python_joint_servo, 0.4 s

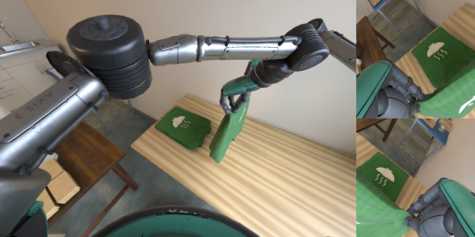R joints 87 46 -73 55 109 -78 -54, 598 -303 1211, 1 0 -100, 48 88 1, 0, tips 19 39 125, 22 54 127, 2 47 124, -12 47 122, -28 49 109. L joints 104 -17 -93 67 81 -106 133, 413 -174 1212, -3 -16 -99, -61 -77 15, 0, tips 5 -37 123, 21 -48 125, 1 -55 128, -13 -47 122, -28 -49 109. Torso joints 427. Base. Head 3 46. Camera 83 4 1487, 69 4 -72, 5 -100 0
right.servo_j([1.522, 0.808, -1.271, 0.954, 1.911, -1.363, -0.950])
right.gripper.move(0.000)
right.move_thumb(0.019, 0.039, 0.125)
right.move_index(0.022, 0.054, 0.127)
right.move_middle(0.002, 0.047, 0.124)
right.move_ring(-0.012, 0.047, 0.122)
right.move_little(-0.028, 0.049, 0.109)
left.servo_j([1.818, -0.294, -1.617, 1.163, 1.419, -1.854, 2.323])
left.gripper.move(0.000)
left.move_thumb(0.005, -0.037, 0.123)
left.move_index(0.021, -0.048, 0.125)
left.move_middle(0.001, -0.055, 0.128)
left.move_ring(-0.013, -0.047, 0.122)
left.move_little(-0.028, -0.049, 0.109)
torso.move(0.427)
base.move(0.000, 0.000, 0.000)
head.move(0.051, 0.798)

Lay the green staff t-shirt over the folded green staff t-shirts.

right.servo_j([1.512, 0.741, -1.264, 0.843, 1.911, -1.366, -1.029])
right.move_thumb(0.021, 0.080, 0.100)
right.move_index(0.017, 0.025, 0.112)
right.move_middle(0.005, 0.038, 0.119)
right.move_little(-0.027, 0.049, 0.109)
left.servo_j([1.795, -0.312, -1.632, 1.111, 1.402, -1.827, 2.313])
left.move_thumb(0.021, -0.080, 0.100)
left.move_index(0.018, -0.027, 0.113)
left.move_middle(0.005, -0.037, 0.119)
